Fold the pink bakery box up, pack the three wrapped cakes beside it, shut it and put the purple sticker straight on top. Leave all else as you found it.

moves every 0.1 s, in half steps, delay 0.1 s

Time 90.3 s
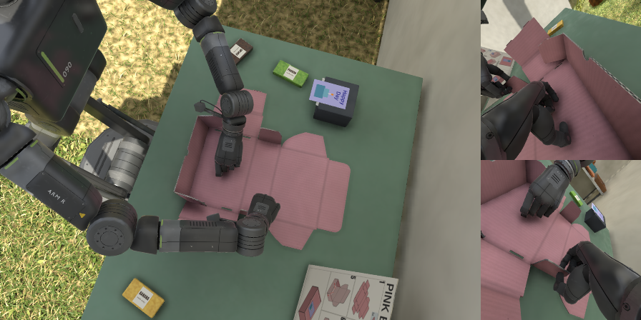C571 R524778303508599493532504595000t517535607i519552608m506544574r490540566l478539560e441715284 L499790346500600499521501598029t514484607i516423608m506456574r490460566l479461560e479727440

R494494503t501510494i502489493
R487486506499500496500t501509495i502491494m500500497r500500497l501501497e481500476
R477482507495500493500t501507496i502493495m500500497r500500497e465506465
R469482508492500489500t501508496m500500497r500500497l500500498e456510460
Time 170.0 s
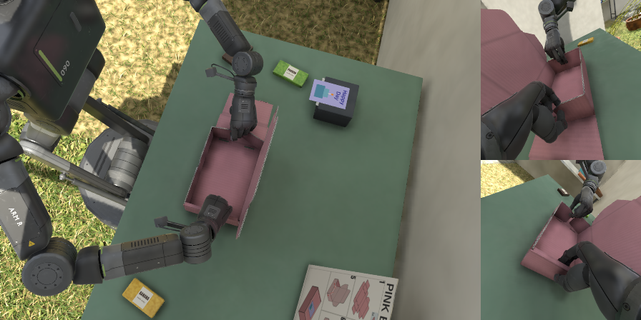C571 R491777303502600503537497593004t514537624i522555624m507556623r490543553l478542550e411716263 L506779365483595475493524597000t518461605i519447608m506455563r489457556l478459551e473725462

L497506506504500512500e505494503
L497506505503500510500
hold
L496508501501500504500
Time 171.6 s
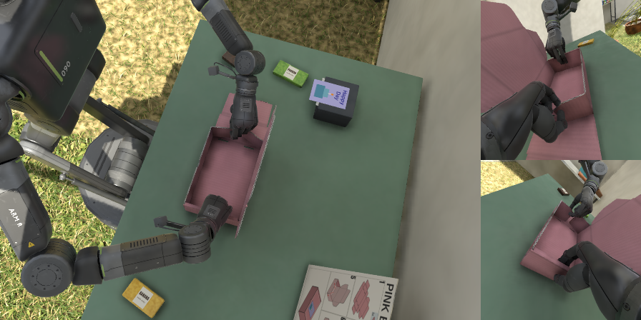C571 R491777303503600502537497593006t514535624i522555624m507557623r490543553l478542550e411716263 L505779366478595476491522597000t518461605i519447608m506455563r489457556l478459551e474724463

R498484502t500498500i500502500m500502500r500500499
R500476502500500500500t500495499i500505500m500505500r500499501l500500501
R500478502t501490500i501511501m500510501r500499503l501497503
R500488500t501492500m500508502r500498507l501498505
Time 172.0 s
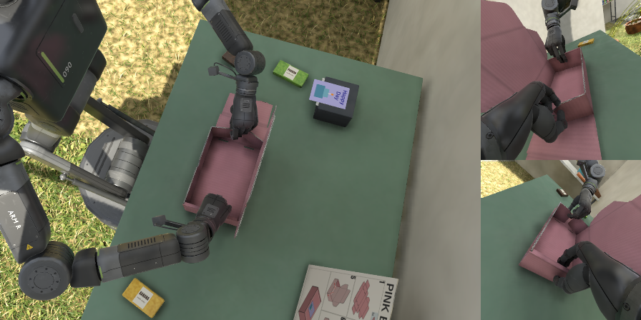C571 R491775304504600503537496593013t513532624i522558624m507560623r490543554l478542550e409715262 L505779366478595476491522597000t518461605i519447608m506455563r489457556l478459551e474724463

Rm499506501r500498505l500499503
Rt501499500m499502501r500499507l500500505
Ri500501500
R498494500t501498500i500503500m500503500r500500504l501499504 L496506499t502488493i504515489
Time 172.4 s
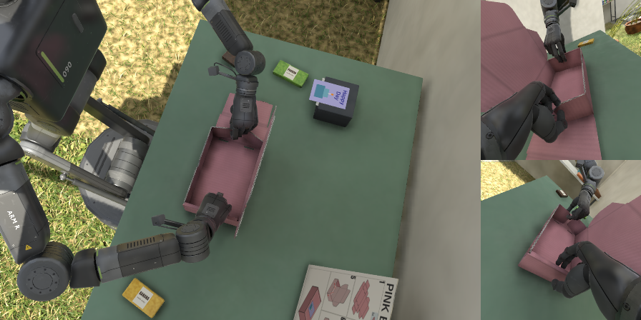C571 R491773304504600502537496593029t514524624i523568625m506568625r491540561l478540555e409714261 L505779366478595476491522597000t518461605i519447608m506455563r489457556l478459551e474724463

R496468501499502496500t500492500i500509500m500509500l500500502 L492502483t500496498i501505497
R497444505497502490500t500487500i501514500m500514500r500500502l500500501 L488496469t500501500i500499500
R500452526493502481500t500487500i500512500m500512500 L486486476
R503472552490500471500t500492500m500507500e485494492 L492472489t501502500i500498500
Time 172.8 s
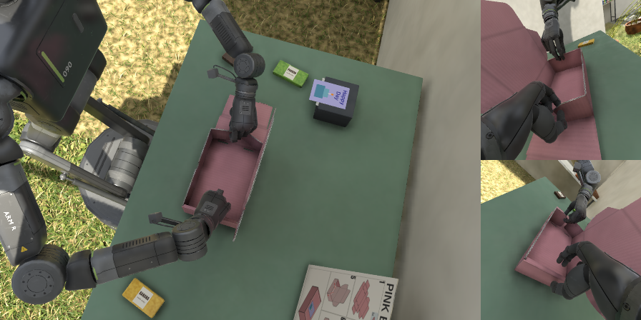C571 R491767304507600501538496592045t515517624i523577625m506577625r490540565l478539559e407712259 L505779363478595476491522597000t517462605i519447609m506455563r489457556l478459551e475724461

R503488566488500469500 L501450508t500503500i499498500
R505500564488500471500 L506440517500502498500t500506500i499493499m500500502r500501501l500501501
R508526553493500479500 L512456514502510488500t499511501i498488499r500500503
R508552541496500486500 L517478504505518475500t499515501i498484499m500502507r500501504l501502505
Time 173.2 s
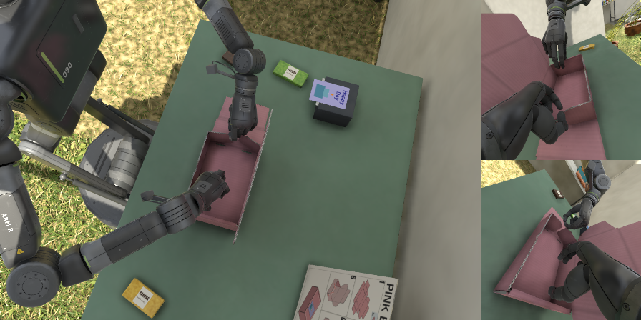C571 R493764315527596493538496593060t515509624i523584625m506584625r490541566l478539559e405713259 L504770363478595477492522597001t518465605i518443608m506455563r489457556l478459551e477721463

R508578529 L518490497506522471500t498516503i498484500m500502508r501503505l501501503
R509588521 L520492497504522469500t499510501m500501507r500502506
R506572511 L522494499504522469500m500499504r500500503l501500502
R499548506 L520494499506520471500t499501499m500499502r500499503
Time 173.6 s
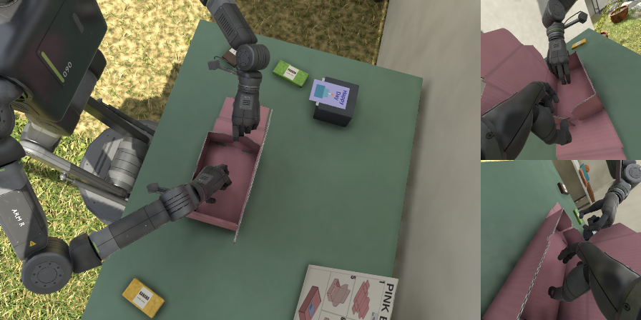C571 R495779322533594491537495593060t515509624i523584625m506584625r490541566l478539559e407721266 L509767363494598482510518598027t516483608i516425608m506457572r490460562l478460555e480718462

R496530503 L518506501508512473500t500500499r500500502
R496524501 L518520501510502472500m500500501l500500502
L519528503511498474500r500501501
R497522494i501501501 L520532501511496476500l500500502
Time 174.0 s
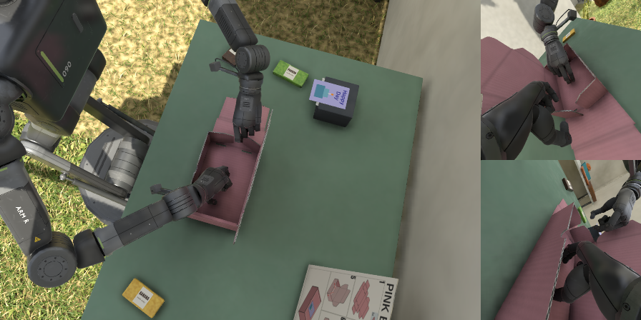C571 R496785323534594491538495593061t513507624i523583625m506584625r490541566l478539559e407724268 L514768364514598488522509597029t516483607i516423608m506456574r490459565l479461557e481717460

Rt503503501 L513538494506496485500e501506490
Rt504503501i502502501 L504542483
L496526468
Rt504503500 L487510453
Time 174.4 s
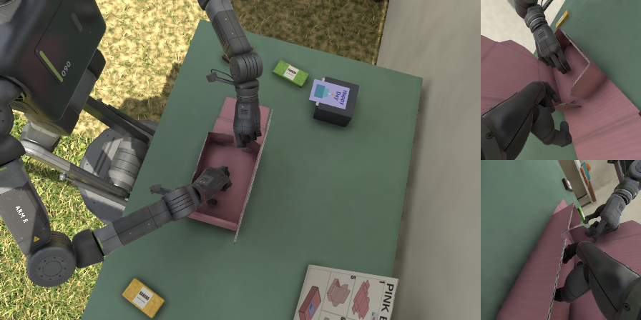C571 R496785323534594491538495593061t513508624i523583625m506584625r490541566l478539559e407724268 L517776363525596493521502598029t516483607i516423608m506456574r490460566l478461559e481718458

Rt505503500 L487506453
Rt505503501i502502500 L491504465502500502500
Rt505504501 L497496494m500500502
Rt505504501 L503484522
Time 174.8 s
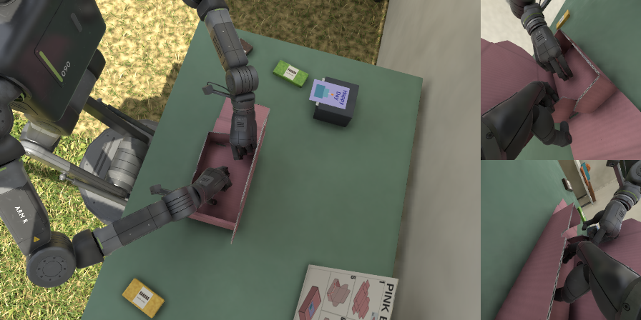C571 R496785323534594491538495593061t513508624i523584625m506584625r490541566l478539559e407724268 L514777354525596493521502598028t516483607i516423608m506457573r490460566l478461559e482720451

Rt505503501 L506462540499502510500
L505444550497502521500
Rt505503501 L510456571495502523500m500500499
Rt506504501i501501501 L515478591493502523500
